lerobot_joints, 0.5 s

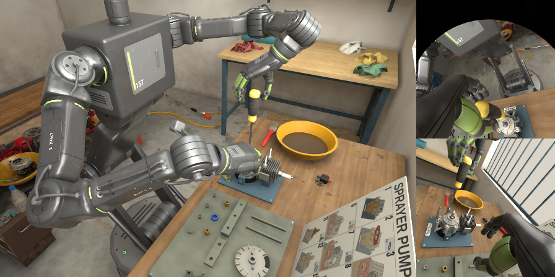R joints 43 46 -33 103 92 -68 -21, 477 -141 1013, -3 33 -94, 49 83 27, 46, tips 15 16 124, 23 77 125, 6 77 125, -10 40 66, -21 39 59. L joints 96 22 -83 77 131 -108 -96, 422 78 1106, 1 1 -100, 94 33 1, 47, tips 14 -16 125, 20 -77 125, 3 -78 126, -13 -77 122, -27 -80 109. Torso joints 454. Base. Camera 651 -596 1476, -40 70 -60, 87 48 -2
{"right_j1.pos": 43.5, "right_j2.pos": 46.0, "right_j3.pos": -32.8, "right_j4.pos": 103.3, "right_j5.pos": 91.9, "right_j6.pos": -68.2, "right_j7.pos": -21.1, "right_grip.pos": 48, "right_thumb_x.pos": 14.9, "right_thumb_y.pos": 16.3, "right_thumb_z.pos": 124.4, "right_index_x.pos": 23.4, "right_index_y.pos": 76.7, "right_index_z.pos": 125.3, "right_middle_x.pos": 6.0, "right_middle_y.pos": 77.4, "right_middle_z.pos": 125.3, "right_ring_x.pos": -9.8, "right_ring_y.pos": 40.2, "right_ring_z.pos": 66.0, "right_little_x.pos": -21.4, "right_little_y.pos": 38.8, "right_little_z.pos": 59.2, "left_j1.pos": 96.4, "left_j2.pos": 22.5, "left_j3.pos": -82.9, "left_j4.pos": 76.7, "left_j5.pos": 130.5, "left_j6.pos": -108.0, "left_j7.pos": -96.4, "left_grip.pos": 49, "left_thumb_x.pos": 14.4, "left_thumb_y.pos": -16.0, "left_thumb_z.pos": 124.6, "left_index_x.pos": 20.5, "left_index_y.pos": -77.3, "left_index_z.pos": 125.2, "left_middle_x.pos": 3.3, "left_middle_y.pos": -77.9, "left_middle_z.pos": 125.5, "left_ring_x.pos": -13.0, "left_ring_y.pos": -77.3, "left_ring_z.pos": 121.5, "left_little_x.pos": -27.5, "left_little_y.pos": -79.7, "left_little_z.pos": 109.1, "t1.pos": 453.6, "forward.pos": 0.0, "left.pos": 0.0, "turn_left.pos": 0.0}

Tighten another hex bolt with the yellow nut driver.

{"right_j1.pos": 43.9, "right_j2.pos": 46.0, "right_j3.pos": -32.7, "right_j4.pos": 103.4, "right_j5.pos": 92.0, "right_j6.pos": -68.5, "right_j7.pos": -20.7, "right_grip.pos": 48, "right_thumb_x.pos": 14.9, "right_thumb_y.pos": 16.5, "right_thumb_z.pos": 124.4, "right_index_x.pos": 22.7, "right_index_y.pos": 76.7, "right_index_z.pos": 125.2, "right_middle_x.pos": 6.0, "right_middle_y.pos": 77.4, "right_middle_z.pos": 125.2, "right_ring_x.pos": -9.8, "right_ring_y.pos": 40.2, "right_ring_z.pos": 65.8, "right_little_x.pos": -20.9, "right_little_y.pos": 38.9, "right_little_z.pos": 58.7, "left_j1.pos": 98.0, "left_j2.pos": 30.9, "left_j3.pos": -84.6, "left_j4.pos": 85.1, "left_j5.pos": 131.9, "left_j6.pos": -91.9, "left_j7.pos": -75.6, "left_grip.pos": 48, "left_thumb_x.pos": 14.5, "left_thumb_y.pos": -16.2, "left_thumb_z.pos": 124.7, "left_index_x.pos": 20.5, "left_index_y.pos": -77.3, "left_index_z.pos": 125.2, "left_middle_x.pos": 4.0, "left_middle_y.pos": -77.8, "left_middle_z.pos": 125.5, "left_ring_x.pos": -13.0, "left_ring_y.pos": -77.6, "left_ring_z.pos": 121.6, "left_little_x.pos": -27.0, "left_little_y.pos": -79.7, "left_little_z.pos": 108.8, "t1.pos": 450.1, "forward.pos": 0.0, "left.pos": 0.0, "turn_left.pos": 0.0}
